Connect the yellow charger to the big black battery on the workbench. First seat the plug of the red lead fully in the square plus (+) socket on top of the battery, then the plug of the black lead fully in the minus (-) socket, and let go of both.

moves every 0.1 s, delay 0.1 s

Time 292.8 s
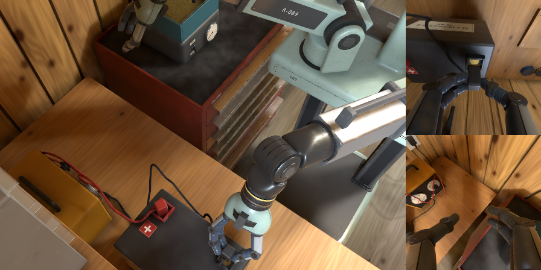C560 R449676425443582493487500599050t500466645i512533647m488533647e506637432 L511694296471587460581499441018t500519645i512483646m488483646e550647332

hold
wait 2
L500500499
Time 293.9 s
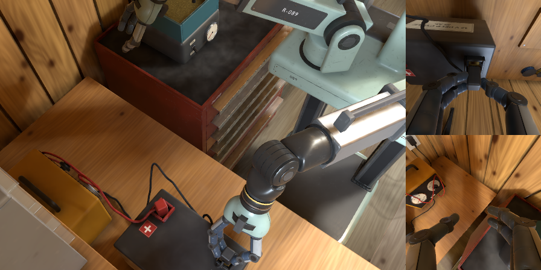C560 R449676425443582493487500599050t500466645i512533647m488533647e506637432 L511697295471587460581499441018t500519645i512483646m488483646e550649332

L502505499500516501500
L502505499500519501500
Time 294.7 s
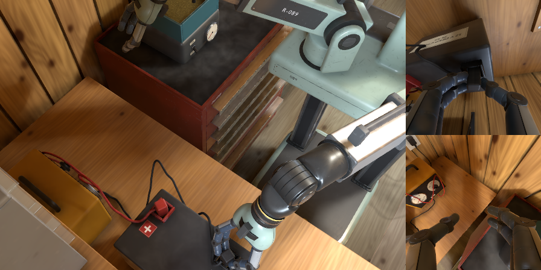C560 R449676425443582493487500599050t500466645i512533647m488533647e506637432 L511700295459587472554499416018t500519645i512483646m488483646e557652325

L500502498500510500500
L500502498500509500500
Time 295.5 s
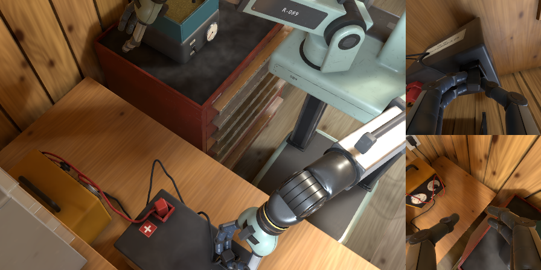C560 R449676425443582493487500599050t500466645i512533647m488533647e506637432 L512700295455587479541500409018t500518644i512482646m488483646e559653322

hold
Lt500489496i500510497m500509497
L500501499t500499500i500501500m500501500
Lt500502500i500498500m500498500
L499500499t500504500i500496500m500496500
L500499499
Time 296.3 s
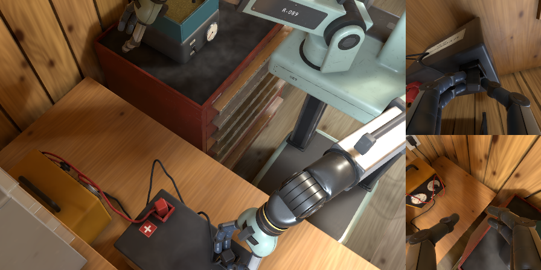C560 R449676425443582493487500599050t500466645i512533647m488533647e506637432 L511701295455587479541499409026t500522645i512479646m488479646e559653322

L505491502
L507487502t500501500i500499500m500499500
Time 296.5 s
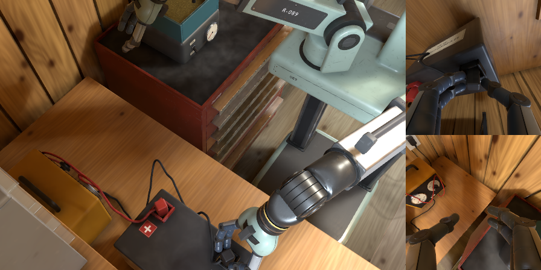C560 R449676425443582493487500599050t500466645i512533647m488533647e506637432 L512700295455587479541499409027t500522645i512478646m488479646e559652322

L508485503m500498500
L507486503t500502501i500499500
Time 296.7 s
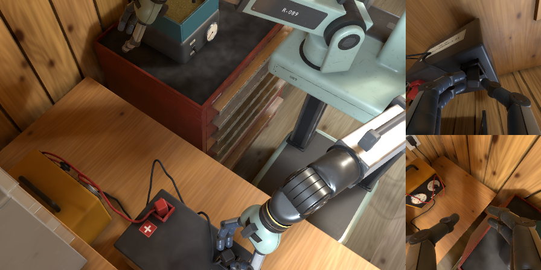C560 R449676425443582493487500599050t500466645i512533647m488533647e506637432 L513698295455587479541499409027t500522645i512478646m488478646e560651322

L505490502
L503494500
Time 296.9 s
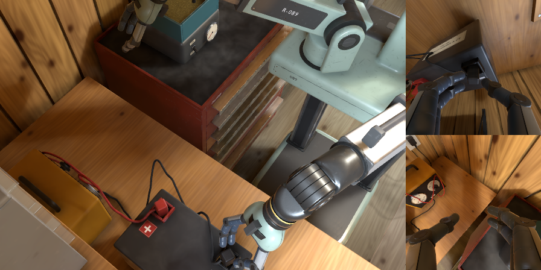C560 R449676425443582493487500599050t500466645i512533647m488533647e506637432 L514695296455587479541499409029t500523645i512477646m488477646e561649323

hold
hold
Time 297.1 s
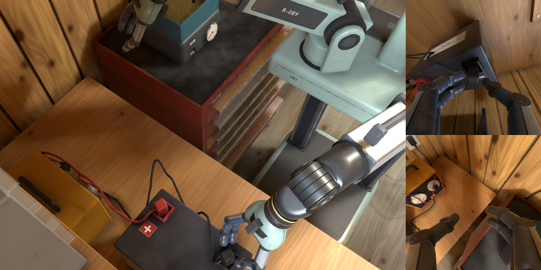C560 R449676425443582493487500599050t500466645i512533647m488533647e506637432 L514695296455587479541499409030t500524645i512477646m488477646e562648323

hold
L503489501t500510500i500490500m500490500
L507478503
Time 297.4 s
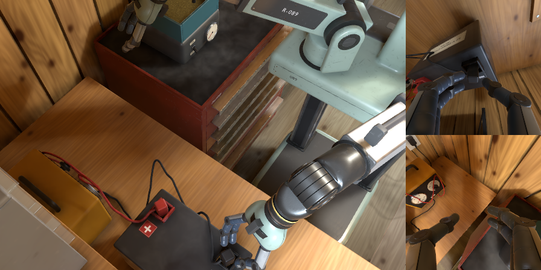C560 R449676425443582493487500599050t500466645i512533647m488533647e506637432 L514694296455587479541499409030t500524645i512477646m488477646e562648323

L512463506
L516454508
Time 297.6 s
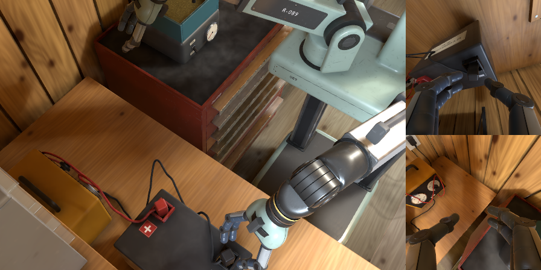C560 R449676425443582493487500599050t500466645i512533647m488533647e506637432 L516690297455587479541499409046t500532646i512469647m488469647e563643324

L519452510
L519456511
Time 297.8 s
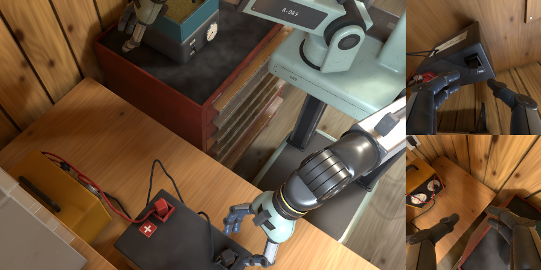C560 R449676425443582493487500599050t500466645i512533647m488533647e506637432 L518685298455587479541499409049t500534646i512467646m488467647e564639325

L516466510
L513475507
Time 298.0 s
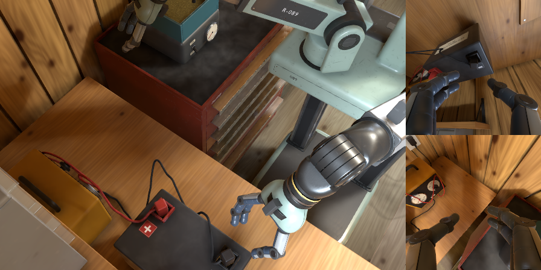C560 R449676425443582493487500599050t500466645i512533647m488533647e506637432 L521677300455587479541499409050t500534646i512467646m488467647e567633326

L508485504
L505492502
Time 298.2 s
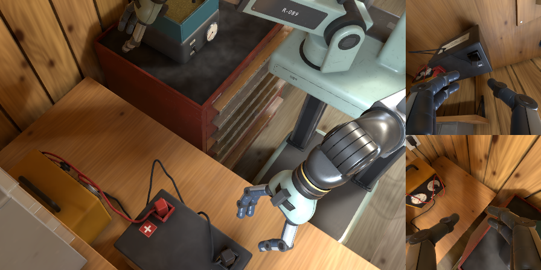C560 R449676425443582493487500599050t500466645i512533647m488533647e506637432 L523672301455587479541499409050t500534646i512467646m488467647e569629328

hold
hold
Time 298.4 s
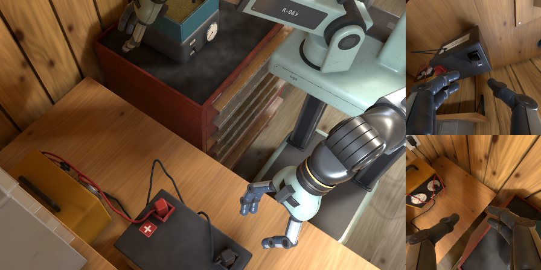C560 R449676425443582493487500599050t500466645i512533647m488533647e506637432 L524670302455587479541499409050t500534646i512467646m488467647e570627328

hold
hold
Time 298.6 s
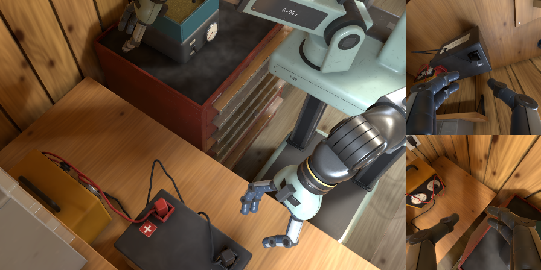C560 R449676425443582493487500599050t500466645i512533647m488533647e506637432 L524670302455587479541499409050t500534646i512467646m488467647e570627328

hold
hold
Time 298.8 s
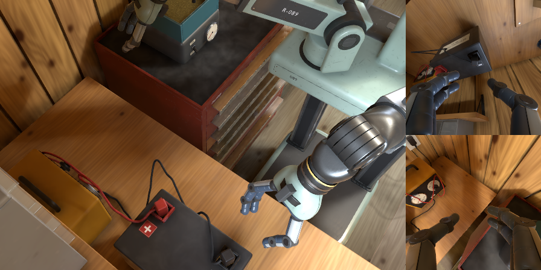C560 R449676425443582493487500599050t500466645i512533647m488533647e506637432 L524670302455587479541499409050t500534646i512467646m488467647e570627328

hold
hold
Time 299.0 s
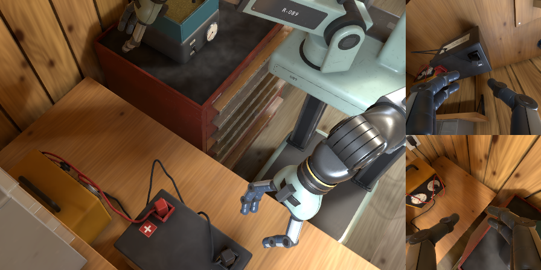C560 R449676425443582493487500599050t500466645i512533647m488533647e506637432 L524670302455587479541499409050t500534646i512467646m488467647e570627328

hold
hold
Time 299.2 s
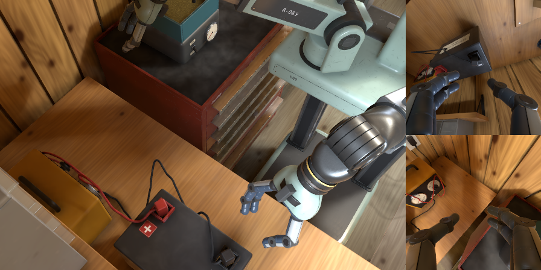C560 R449676425443582493487500599050t500466645i512533647m488533647e506637432 L524670302455587479541499409050t500534646i512467646m488467647e570627328

done
